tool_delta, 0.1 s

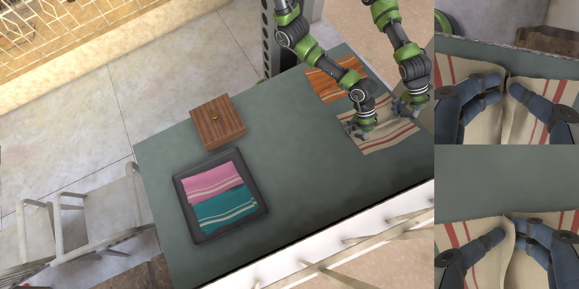R 377 1066 455, 0 100 0, -34 0 94, 4, tips 0 -10 143, 12 12 145, -12 11 145. L 569 1065 530, 0 100 0, 47 0 -88, 7, tips 0 11 143, 12 -14 145, -12 -12 145. Base. Camera 1081, -19 90 38, 98 20 0

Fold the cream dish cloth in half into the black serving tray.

R501500504500500500496t500514493i500488495m500487495 L500499504500500500493t500485492i500513495m500514495 B500500500
